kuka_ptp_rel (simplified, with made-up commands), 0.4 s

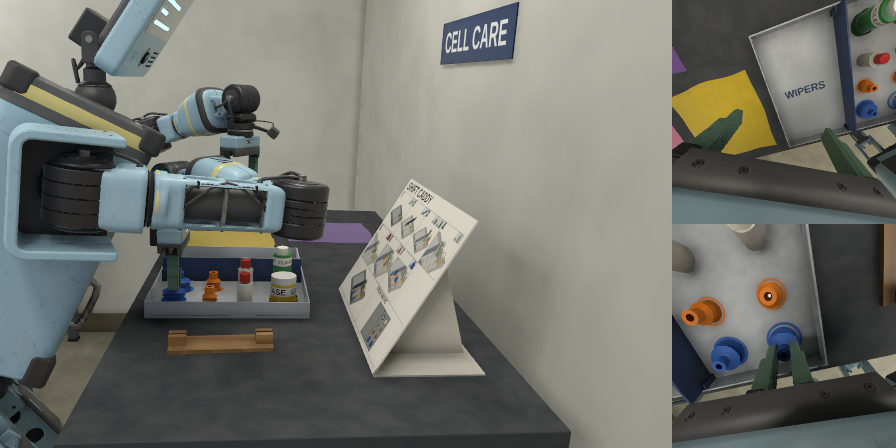R joints 110 7 -91 131 85 -92 145, 249 7 57, 0 0 -100, -37 -93 1, 18. L joints 115 51 -67 108 -83 111 -173, 469 268 207, 0 -1 -100, -77 -64 1, 110. Torso joints 410. Base. Camera -8 -1172 462, 45 86 -22, 89 -45 5

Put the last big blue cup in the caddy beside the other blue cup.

R: PTP_REL {A1 -0.84, A2 0.07, A3 -1.22, A4 -0.28, A5 -1.51, A6 0.49, A7 -0.27}
R: GRIP(17.3)
